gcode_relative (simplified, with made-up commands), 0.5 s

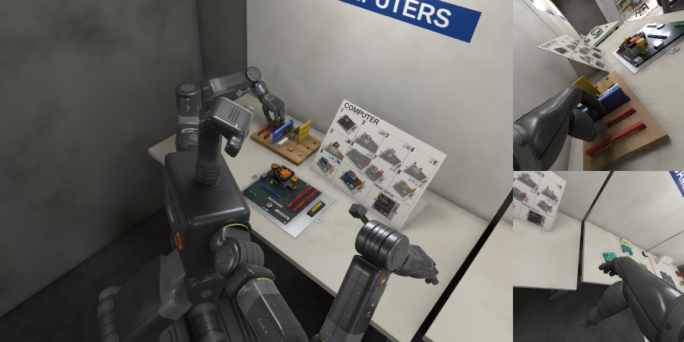R 340 -443 335, 0 0 -100, 100 0 0, 96, tips 15 -12 123, 21 106 124, 4 106 125, -13 107 122, -28 104 102. L 461 489 62, 11 -22 -97, -43 87 -24, 15, tips 15 -32 124, 24 -62 125, 6 -62 125, -10 -40 66, -21 -39 60. Base. Camera -128 -767 1110, 27 67 -69, 93 -37 1

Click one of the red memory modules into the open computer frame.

T1 G91 G1 X-0.1 Y0.5 Z0.2
T2 G91 G1 X-1.0 Y1.1 Z-18.8 A-0.2 B0.3 C0.2 S15.6
